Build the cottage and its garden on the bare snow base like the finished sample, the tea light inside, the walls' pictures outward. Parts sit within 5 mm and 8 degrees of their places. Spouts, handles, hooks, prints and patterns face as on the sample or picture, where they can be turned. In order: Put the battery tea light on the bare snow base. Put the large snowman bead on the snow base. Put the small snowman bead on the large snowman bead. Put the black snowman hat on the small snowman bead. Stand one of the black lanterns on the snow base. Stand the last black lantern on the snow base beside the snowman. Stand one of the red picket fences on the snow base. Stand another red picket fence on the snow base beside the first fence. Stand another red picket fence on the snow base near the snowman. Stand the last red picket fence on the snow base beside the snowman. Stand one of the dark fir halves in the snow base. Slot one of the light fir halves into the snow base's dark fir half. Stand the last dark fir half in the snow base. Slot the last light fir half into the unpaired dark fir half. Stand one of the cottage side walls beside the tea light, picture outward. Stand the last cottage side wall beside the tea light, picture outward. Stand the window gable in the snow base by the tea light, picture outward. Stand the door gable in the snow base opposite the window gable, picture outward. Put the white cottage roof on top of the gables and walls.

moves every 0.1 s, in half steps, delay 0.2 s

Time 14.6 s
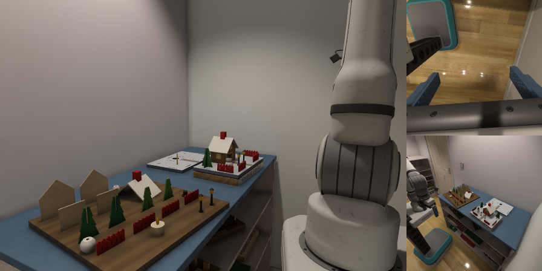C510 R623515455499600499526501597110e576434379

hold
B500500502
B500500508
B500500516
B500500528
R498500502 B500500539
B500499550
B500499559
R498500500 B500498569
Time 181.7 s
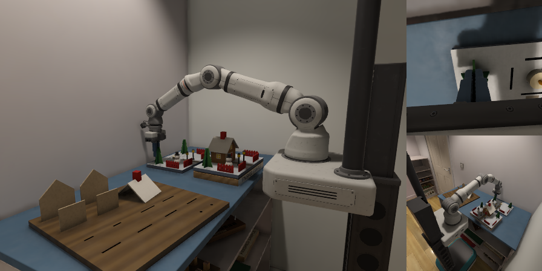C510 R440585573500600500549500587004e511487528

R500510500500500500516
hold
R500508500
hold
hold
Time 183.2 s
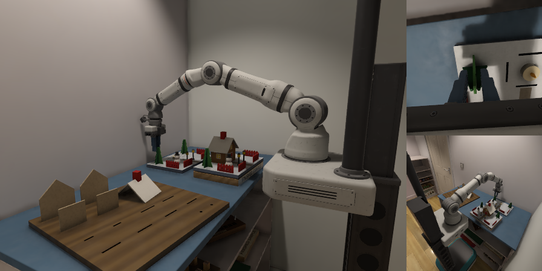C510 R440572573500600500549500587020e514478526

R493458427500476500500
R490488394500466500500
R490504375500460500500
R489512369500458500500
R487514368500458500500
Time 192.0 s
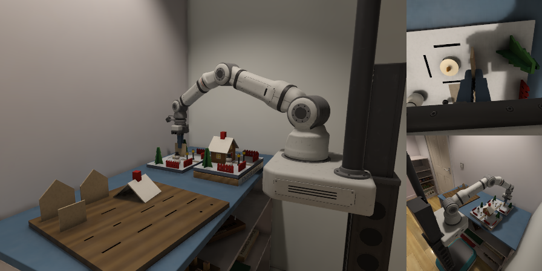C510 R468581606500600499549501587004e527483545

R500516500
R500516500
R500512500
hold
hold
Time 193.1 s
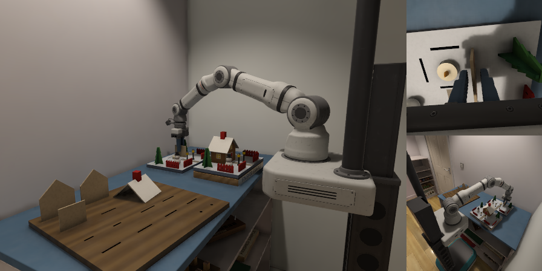C510 R468585606500600499549501587021e526485545

hold
hold
R500484500
R500466500
R498440498
R499424487500504500500
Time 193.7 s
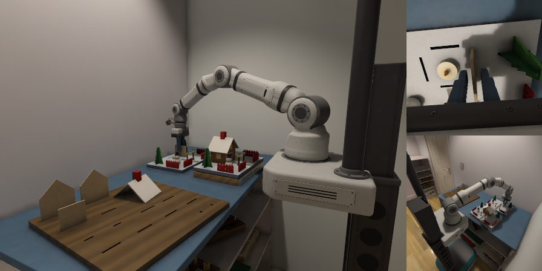C510 R468583606500600499549501587021e527483545

R487432456500512500500
R478456422500520500500
R466480391500526500500
R463494376500530500500
R462500369498534500500
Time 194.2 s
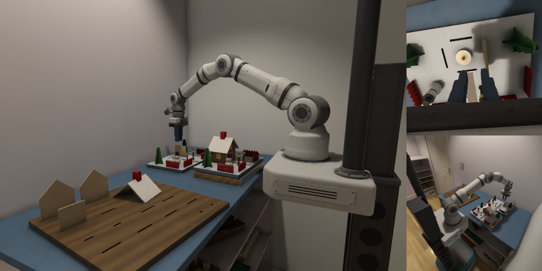C510 R465569594500600500558500582021e527469535

R460500369498534500500
R460500369498534500500
R460502369500534500500
R462502369500532500500
R462500369498532500500
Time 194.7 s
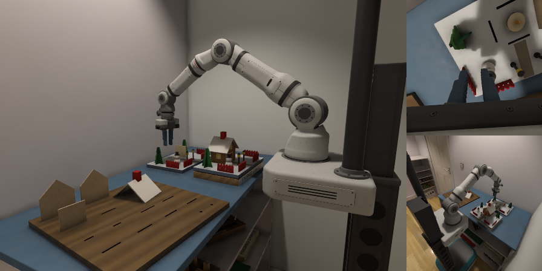C510 R454568560500600500580500561021e521460517

R460500369498534500500
R460502369500534500500
R460500369500534502500
R462500369498534502500
R462500369498534500500
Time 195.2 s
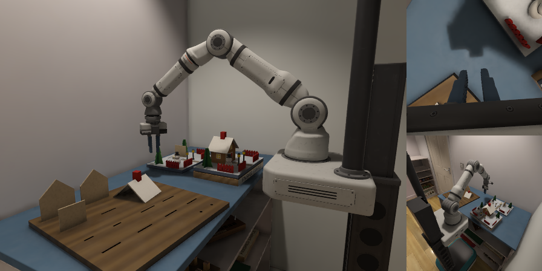C510 R444569526501600501594499534021e516457500

R462502369498534500500
R460502369500532500500
R462500371500532500500
R462500369500534500500
R460502369498534502500
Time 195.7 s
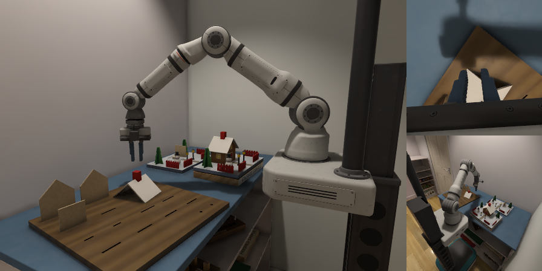C510 R433569492501600501600499504021e510460483

R462502369498534502500
R462500371500534502500
R462500369500534500500
R460502369498532500500
R460502369498532500500
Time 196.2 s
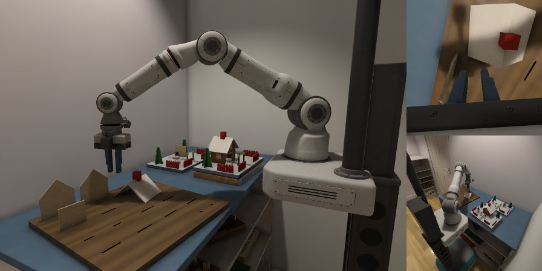C510 R422569458501600501596499474021e504471465

R464502372500534502500
R468506383500530502500
R472512400500526500500
R479520436498518500500
R488524469
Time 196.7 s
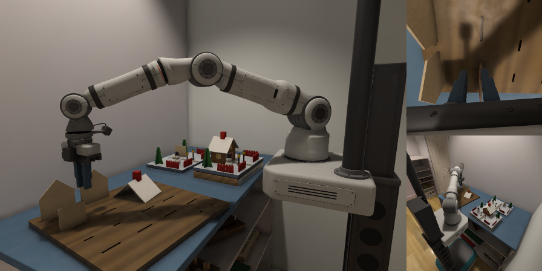C510 R413571425501600501585499447021e498494449

R496514491500502502500
hold
hold
hold
hold
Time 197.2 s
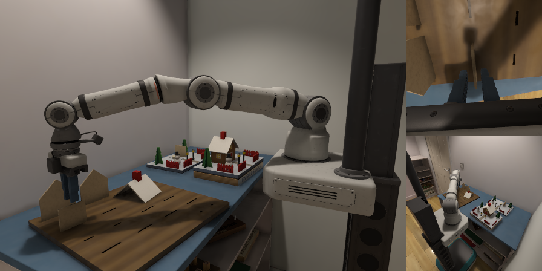C510 R410574418501600501582500442021e497501447

R500500500
R500506500
R500518500
R500530500
R500542500
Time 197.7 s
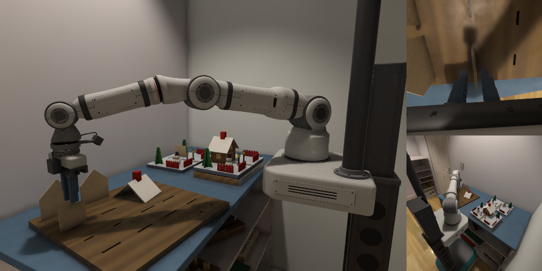C510 R410576419501600500582500442021e497502447

R500538500
R500526500
R500512500
hold
hold
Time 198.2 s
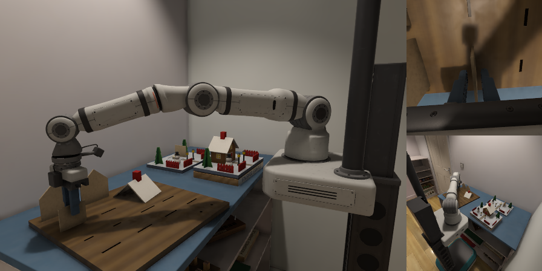C510 R410584419501600500582500442021e497507446

R500498500500500500480
hold
R502500500
hold
hold
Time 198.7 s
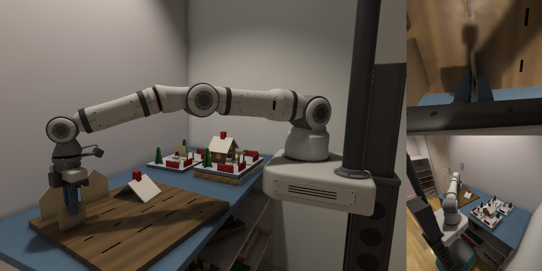C510 R410584419501600500582500442004e497506446

hold
R500482500
R500462502
R502442509500498500500
R507436524500492500500
R516436559500482500500
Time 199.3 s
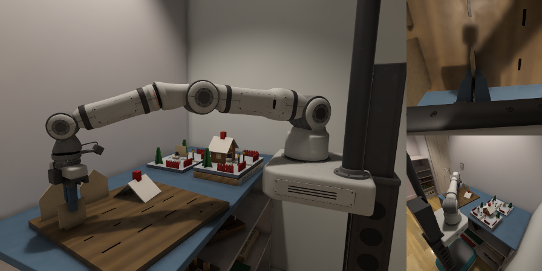C510 R410579419501600500582500442004e497502447

R525444593500474500500
R531458615498468500500
R534470622500466498500
R533478624500466498500
R533478624500464500500
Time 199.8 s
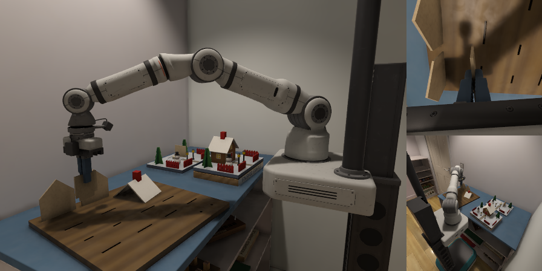C510 R416565439500600499592499461004e503475460

R533478624500464500500
R533478624502464500500
R533480624502464498500
R533480624502464498500
R533478624500466500500
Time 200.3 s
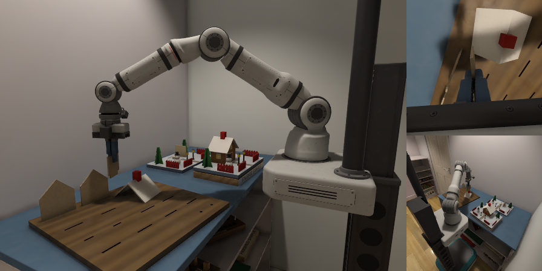C510 R425560472500600500600500492004e510460476

R533478624500466500500
R533478624500464500500
R534480622502464498500
R531478623502464500500
R533480624500464500500
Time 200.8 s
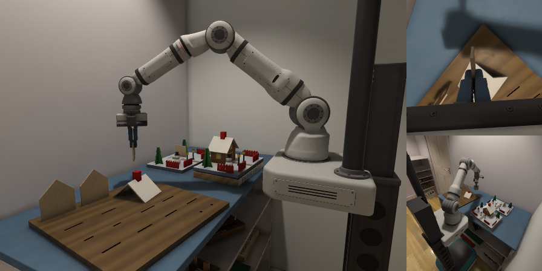C510 R434554504500600499597500524004e517453492

R535482624500464500500
R533484624502464498500
R533490624502464498500
R533496624500464500500
R535502626500464500500
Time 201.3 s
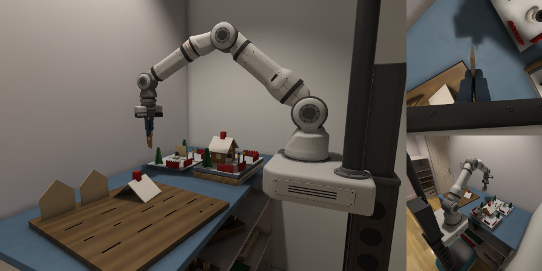C510 R443550537501600500584500554004e522453507

R533510624502464500500
R532524621502466500500
R531540615500466500500
R528564602500470500500
R523584585502476500500
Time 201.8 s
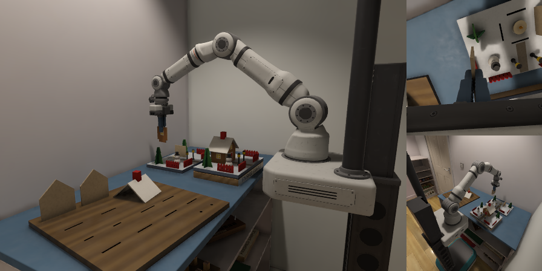C510 R452553569500600499562500578004e524461523

R515592554502484500500
R506588528502492500500
R502566509
R500542500
R500518498
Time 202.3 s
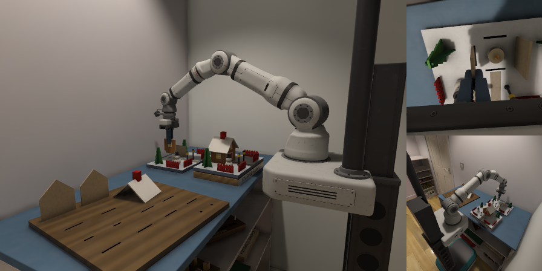C510 R457574585501600499549500587004e521474533

hold
hold
R500498500
R500500500
R500506500
R500512500
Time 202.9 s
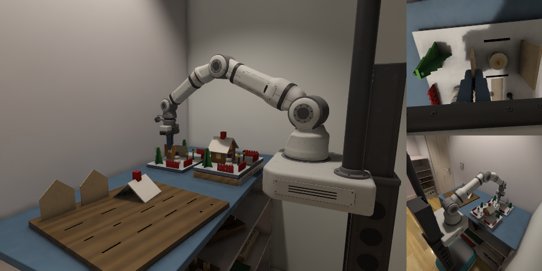C510 R457578585500600500549500587004e521475534

R500512500
R502508498
R502506498
R500508500
R500514500
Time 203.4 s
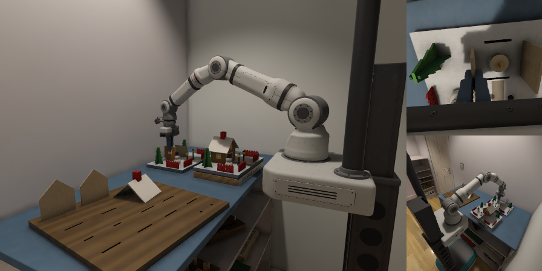C510 R457581585500600500549500587004e520477534

R500516500
R500516500
R500516500
R500514500
hold
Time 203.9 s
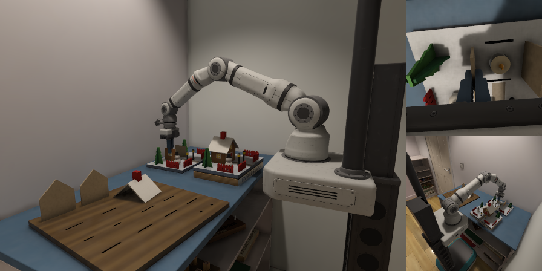C510 R457583585500600500549500587004e520478534

hold
R500510500500500500517
hold
hold
hold
R500500500
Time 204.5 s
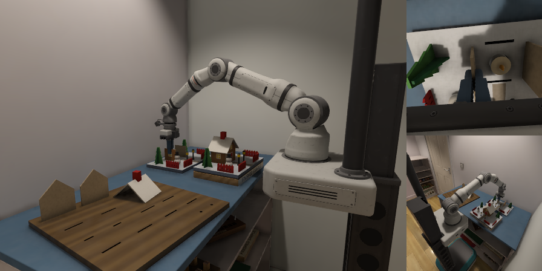C510 R457584585500600500549500587008e520479535

hold
hold
hold
R500486500
R500468498
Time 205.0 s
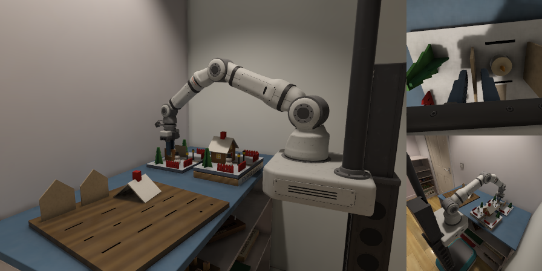C510 R457585585500600500549500587021e520479535

R499442494500498500500
R495422485500494500500
R480416457500482500500
R469424424500472500500
R458442401500464500500
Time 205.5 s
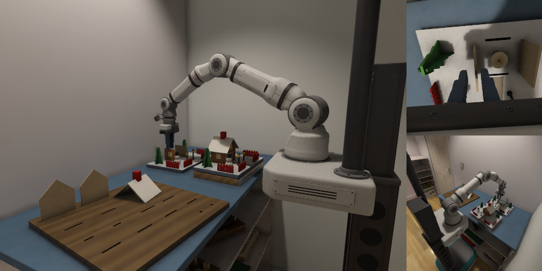C510 R456572582500600500546500589021e522470530

R454458390498458500500
R451476383498454500500
R449486381500454500500
R448490381500456500500
R449490383500456500500
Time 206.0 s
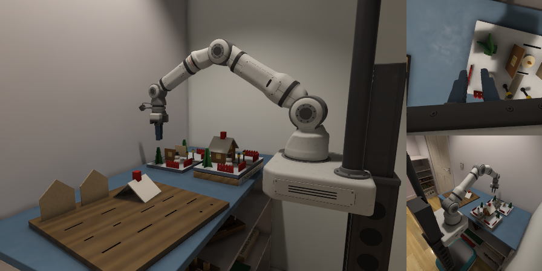C510 R444560555500600499512501599021e518462514

R449492383500454500500
R449492381500454500500
R449492381498456500500
R449492381498456500500
R449492383500454500500
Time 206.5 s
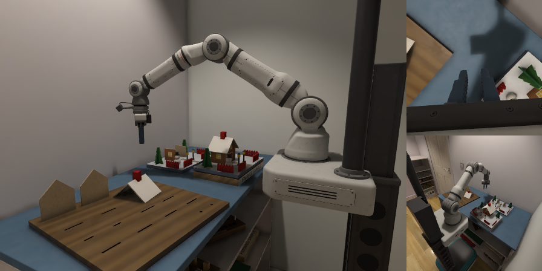C510 R430558524501600500471500596021e511463499

R449492381500454500500
R449492381500454500500
R449492381498456502500
R449492381498456502500
R451494385500456500500
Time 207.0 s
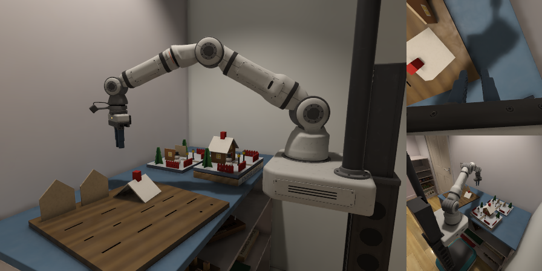C510 R416556493501600500434501575021e504471484

R454500396500460500500
R463508413500466500500
R477516444500478500500
R487520473500490502500
R495514493
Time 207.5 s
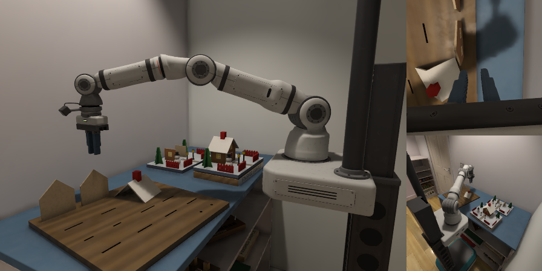C510 R404556467501600500412501548021e496489471

hold
R500500500
hold
hold
R509502494500506500500
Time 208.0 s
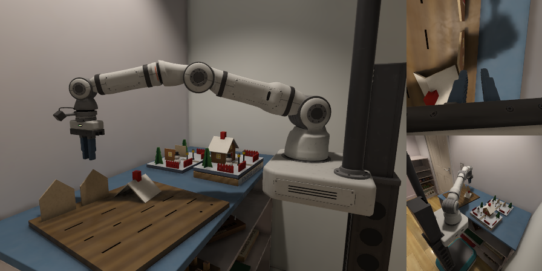C510 R403558465500600500411500546021e495490471

R519506488500512500500
R528516481500518500500
R531528478500520500500
R522546484500514500500
R509556494
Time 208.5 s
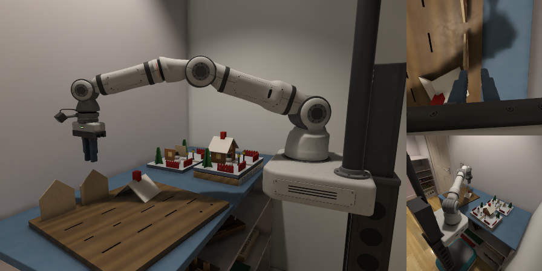C510 R408561462501600500416501554021e498482469

R502558500
R500548500
R500532500
R500516500
hold
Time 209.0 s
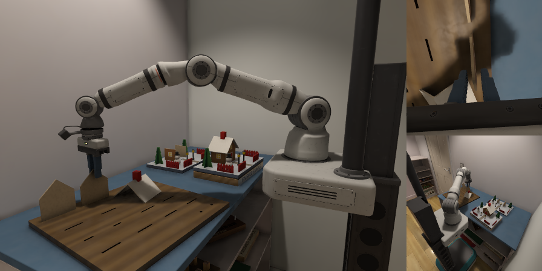C510 R410574461501600500418501558021e497486469

hold
R500500500500500500480
hold
hold
hold
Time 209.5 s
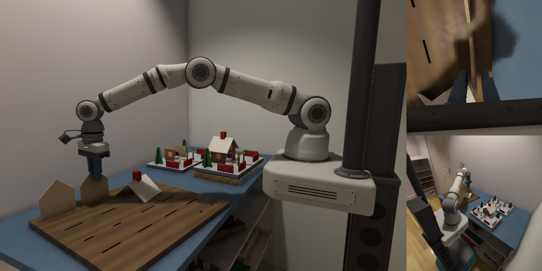C510 R409576461501600500418501558014e497486469

hold
hold
R500480500
R502460500
R506446511
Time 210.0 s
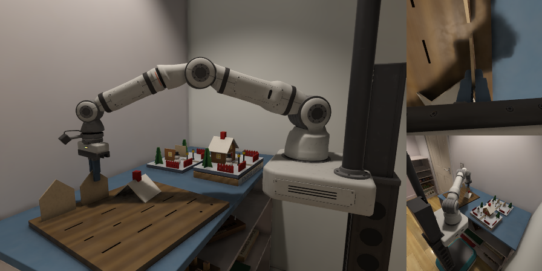C510 R409575461501600500418501558004e497486469

R510444529
R519450563
R527458596498498500500
R535468616498496500500
R538474622
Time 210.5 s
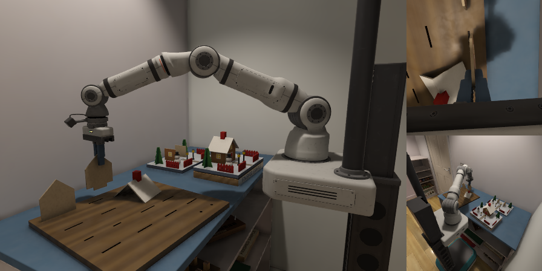C510 R413562473500600499418501557004e502474475

R538478622502498498500
R538478622502498498500
R538478622
R538478622500498500500
R536478622500496500500
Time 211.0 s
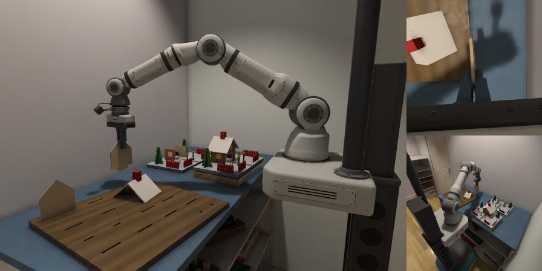C510 R423556505501600499417501555004e509464491

R536478622
R538476622502498500500
R538476622502498500500
R538478622500496500500
R536478622
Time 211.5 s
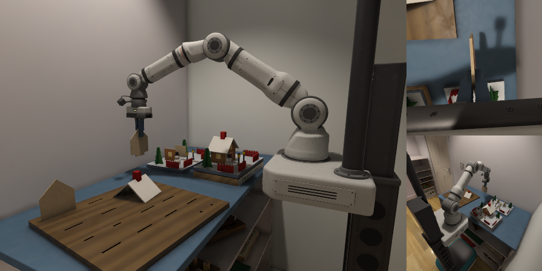C510 R433550537501600499415501553004e515460506

R538480622
R538478622502498500500
R538478622502496500500
R538478622
R538484622500498498500
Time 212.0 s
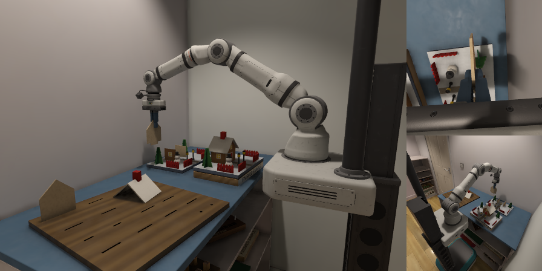C510 R443544569500600499414501551004e520464522

R536488620
R534508609500498500500
R529530594
R518564559502498500500
R506592528
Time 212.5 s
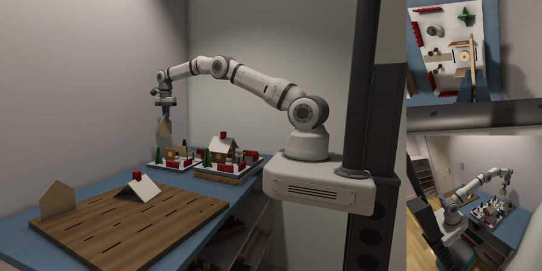C510 R452544598501600498413501549004e522480538

R499600506
R500594500
R500568500
R500542498
R500518498
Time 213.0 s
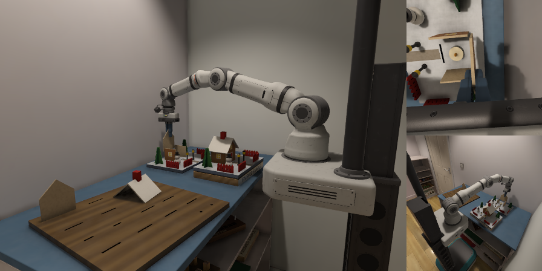C510 R453567602501600499413501549004e521489541

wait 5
R500498500
hold
hold
hold
R505504497
R508508493
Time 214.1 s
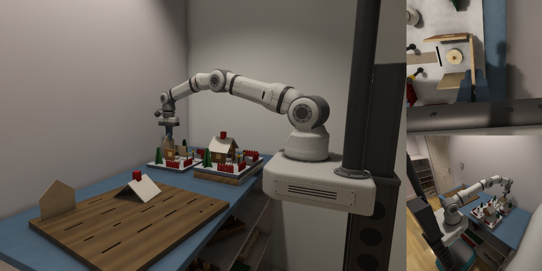C510 R453570602501600499413501549004e520490542

R507508495
R502508498
R500508500
R500510500
R500512500
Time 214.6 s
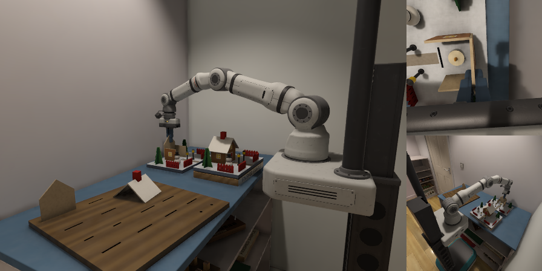C510 R454572601501600499413501549004e521488541

R500516500
R500518500
R500518500
hold
hold
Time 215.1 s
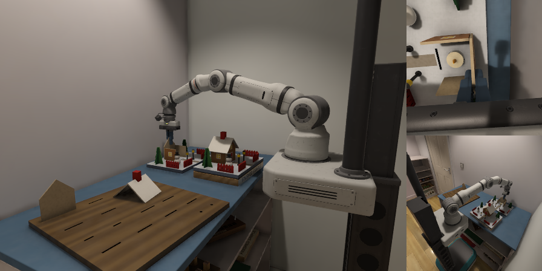C510 R454575601501600499413501549004e520490542

R500508500500500500517
hold
hold
R500506500
hold
hold
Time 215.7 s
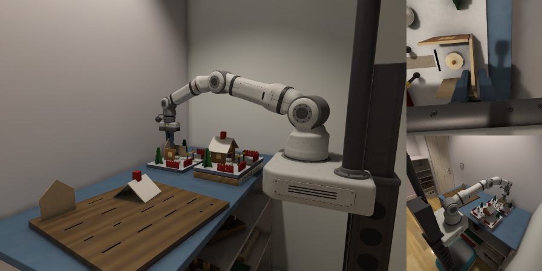C510 R454577601501600499413501549021e520491542

hold
hold
R500486498
R500468498
R500440498
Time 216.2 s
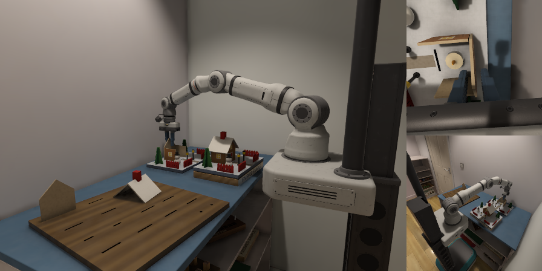C510 R454576601501600499413501549021e520490542

R500420492
R489414465498500502500
R478426432496502501500
R463450402493502503500
R457474385493502505500
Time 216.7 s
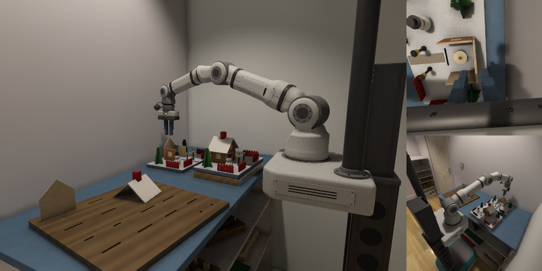C510 R452557594500600498413501549021e522478537

R455490376493502505500
R455498374493502505500
R453502374491502504500
R455504374491502502500
R455502374491502504500
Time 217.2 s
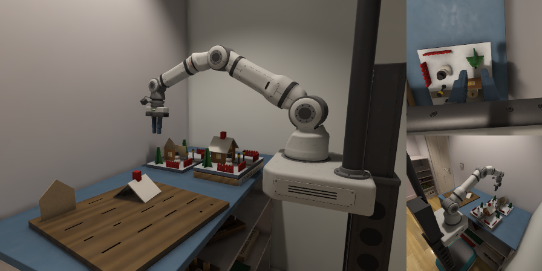C510 R440554562496600492414500551021e518467521

R455502374493502505500
R453500374493502505500
R453502374491502504500
R453502374491502504500
R455502374493502505500
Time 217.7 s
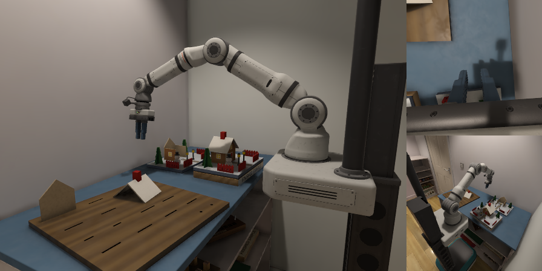C510 R427555529492599486415501553021e513463507

R455502374493502505500
R455504374491502504500
R455504374491502504500
R455502374492502507500
R455500374492502507500
